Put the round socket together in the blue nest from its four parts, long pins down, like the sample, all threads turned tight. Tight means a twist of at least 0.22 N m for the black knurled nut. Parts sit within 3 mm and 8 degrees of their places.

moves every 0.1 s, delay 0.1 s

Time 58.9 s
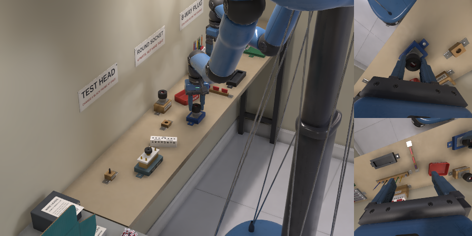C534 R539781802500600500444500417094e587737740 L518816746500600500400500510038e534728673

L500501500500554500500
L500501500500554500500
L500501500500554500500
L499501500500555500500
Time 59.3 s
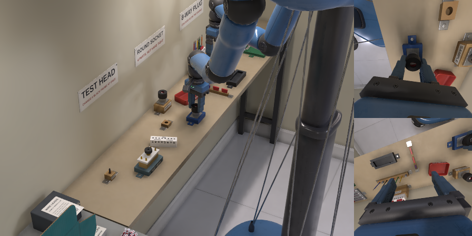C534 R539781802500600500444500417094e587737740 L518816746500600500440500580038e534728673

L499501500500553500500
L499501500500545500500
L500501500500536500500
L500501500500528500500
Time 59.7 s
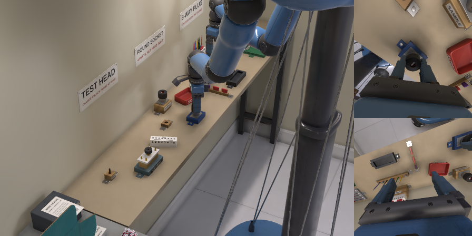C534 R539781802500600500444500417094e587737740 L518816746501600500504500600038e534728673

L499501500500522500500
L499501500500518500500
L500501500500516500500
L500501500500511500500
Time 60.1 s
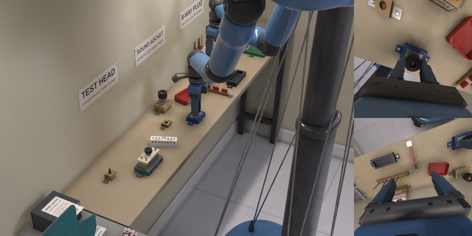C534 R539781802500600500444500417094e587737740 L517816746501600500531500595038e534728674

L500501500500506500500
L500501500500505500500
L500501500500505500500
L500501500500505500500
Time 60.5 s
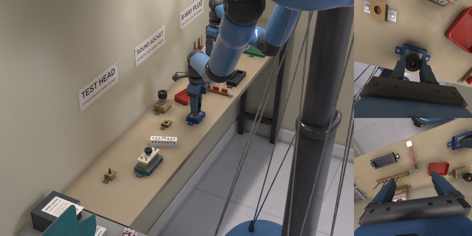C534 R539781802500600500444500417094e587737740 L517816746501600500538500593037e534728674

L500501500500505500500
hold
L500500500500499500500
hold
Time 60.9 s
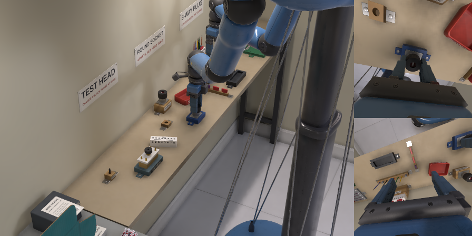C534 R539781802500600500444500417094e587737740 L517816746501600500540500592037e534728674

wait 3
L500500500500499500526
hold
L500500500500500500500
hold
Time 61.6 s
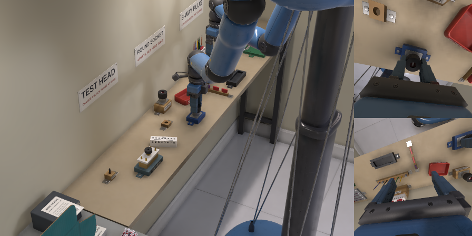C534 R539781802500600500444500417094e587737740 L517816746501600500539500592037e534728674

hold
hold
hold
hold
L500491500
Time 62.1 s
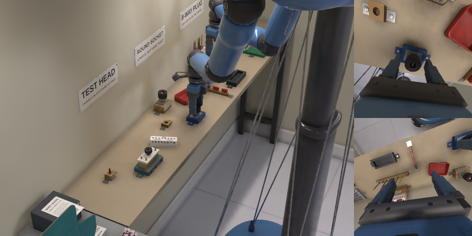C534 R539781802500600500444500417094e587737740 L517816746501600500539500592063e534728674

L500476500
L503465498
L508459495
L512462493
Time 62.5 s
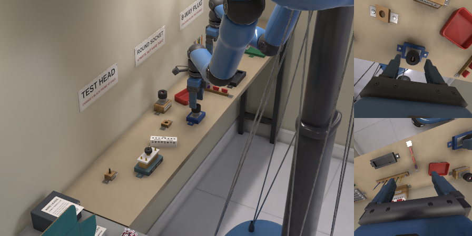C534 R539781802500600500444500417094e587737740 L518805746500600500539500592063e536732668

L513471493
L510484494
L505494497
hold
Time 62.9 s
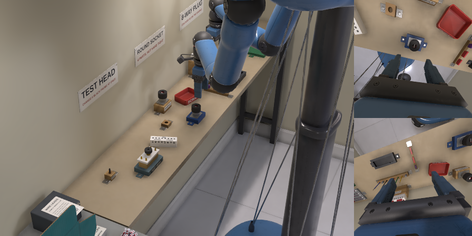C534 R539781802500600500444500417094e587737740 L523795743500600500539500592063e538733665

hold
hold
hold
hold
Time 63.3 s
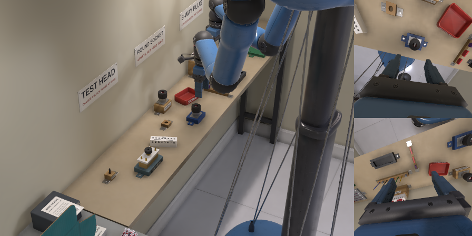C534 R539781802500600500444500417094e587737740 L523794743501600500539500592063e538733665

hold
hold
hold
hold
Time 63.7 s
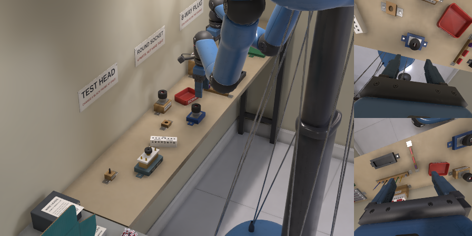C534 R539781802500600500444500417094e587737740 L523794743501600500539500592063e538733665

hold
hold
hold
hold
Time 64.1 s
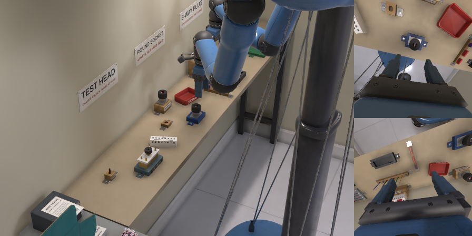C534 R539781802500600500444500417094e587737740 L523794743501600500539500592063e538733665

done
